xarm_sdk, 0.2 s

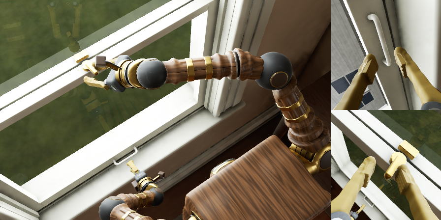R 529 177 1605, 70 46 -54, 55 -84 0, 34. L 469 183 867, 88 1 -48, -48 0 -88, 29. Camera -24 294 2536, 35 -21 -91, -56 -83 -3
right.set_servo_cartesian([529.4, 177.5, 1605.5, -179.8, -57.0, 33.0])
right.set_gripper_position(293)
left.set_servo_cartesian([468.6, 183.2, 867.2, -118.9, 0.0, -89.5])
left.set_gripper_position(246)

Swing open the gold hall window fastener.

right.set_servo_cartesian([527.9, 188.8, 1606.0, -179.8, -57.2, 30.2])
right.set_gripper_position(290)
left.set_servo_cartesian([468.6, 183.9, 866.9, -118.9, 0.0, -89.5])
